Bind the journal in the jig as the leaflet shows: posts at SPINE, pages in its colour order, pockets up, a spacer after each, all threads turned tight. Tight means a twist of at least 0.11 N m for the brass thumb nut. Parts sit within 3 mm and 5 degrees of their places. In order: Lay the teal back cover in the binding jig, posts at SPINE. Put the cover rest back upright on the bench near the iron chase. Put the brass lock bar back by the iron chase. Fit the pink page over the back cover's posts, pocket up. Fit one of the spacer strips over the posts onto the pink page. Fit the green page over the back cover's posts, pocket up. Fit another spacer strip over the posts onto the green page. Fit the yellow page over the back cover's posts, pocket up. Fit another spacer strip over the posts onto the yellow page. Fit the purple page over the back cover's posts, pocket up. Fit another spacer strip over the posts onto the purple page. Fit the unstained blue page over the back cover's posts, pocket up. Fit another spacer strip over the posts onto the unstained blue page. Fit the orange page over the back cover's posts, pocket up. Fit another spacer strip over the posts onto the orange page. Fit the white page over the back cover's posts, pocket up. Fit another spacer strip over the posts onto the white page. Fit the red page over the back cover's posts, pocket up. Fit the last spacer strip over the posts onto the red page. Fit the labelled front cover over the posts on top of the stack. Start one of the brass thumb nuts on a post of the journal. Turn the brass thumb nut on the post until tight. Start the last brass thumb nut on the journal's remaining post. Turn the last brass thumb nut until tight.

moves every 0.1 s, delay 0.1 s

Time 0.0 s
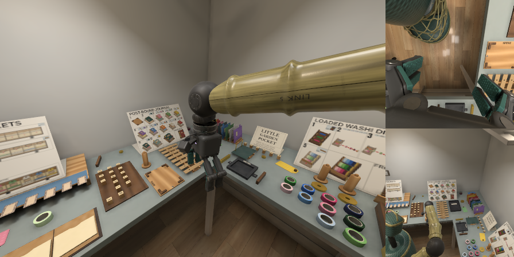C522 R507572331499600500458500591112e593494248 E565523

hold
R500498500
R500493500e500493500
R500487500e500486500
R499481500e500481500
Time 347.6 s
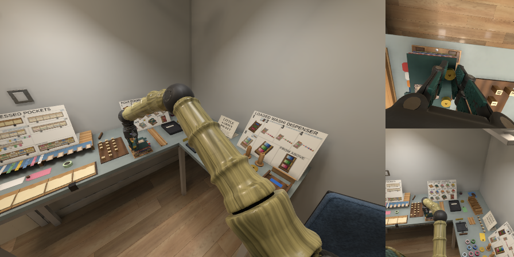C530 R396640432500600500403500475020e485535366 E471530

R500500499499558500500
R500500499500557500500e486492488
R500500499500556500500
R501500499500557500500
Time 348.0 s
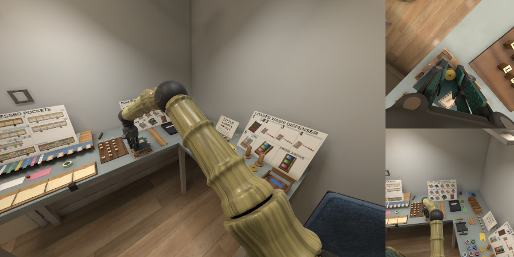C530 R396640432500600500418500557020e479531361 E471530

R500500499500557500500
R500500499500558500500e484496486
R500500499499558500500
R501500499499555500500
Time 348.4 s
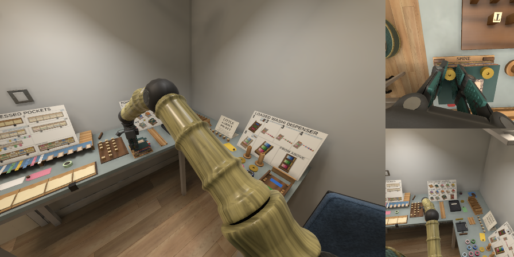C530 R396640432500600500490500600020e472529354 E471530

R501500499500538500500
R501500499500516499500
hold
hold
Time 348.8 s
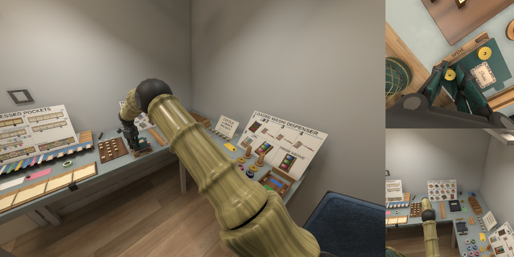C530 R396640432500600500525500597020e469529351 E471530

R501500499500499500511
hold
hold
hold
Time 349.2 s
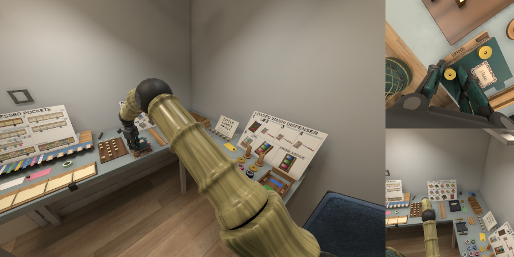C530 R396640432500600500524500597031e469529352 E471530

R499500500500498499500
R499500500500480499500
R500500499500456500500e515501513
R500500500500443500500
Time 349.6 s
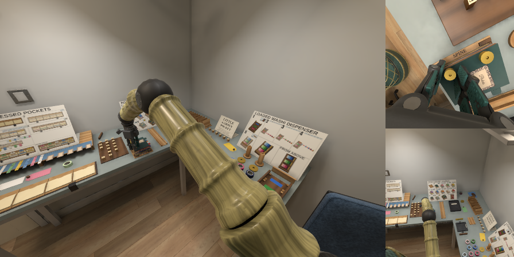C530 R396640432500600500492500600031e472529354 E471530

R501499501500441500500
R500500500500442500500e518505515
R499500499501443500500
R500500500501443500500
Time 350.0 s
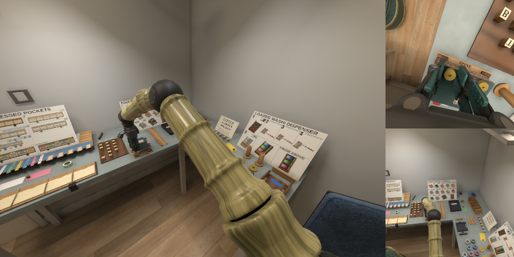C530 R396640432500600500419500558031e479531360 E471530

R500499500500444500500e517508514
R500499500500443499500
R501500500500443499500
R500500499500443500500e515510513
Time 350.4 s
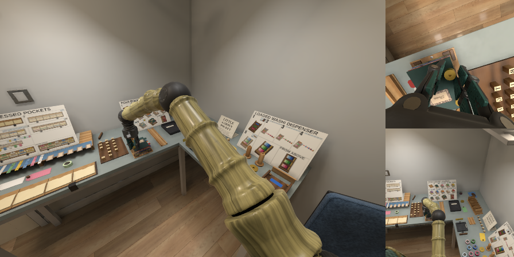C530 R396640432500600500403500477031e485534365 E471530

R500499500500444500500
R500500500500444500500
R499501500500445500500e512512510
R499500499501446500500
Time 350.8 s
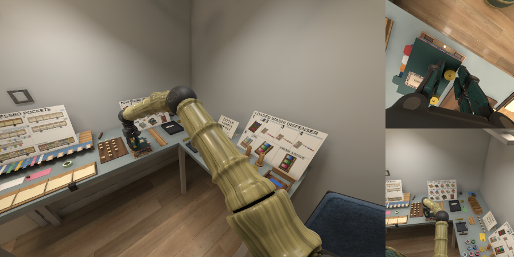C530 R396640432500600500452500412031e490539370 E471530

R500500500501447500500
R500499499500447499500e510511508
R500499500500446499500
R500500500501446500500
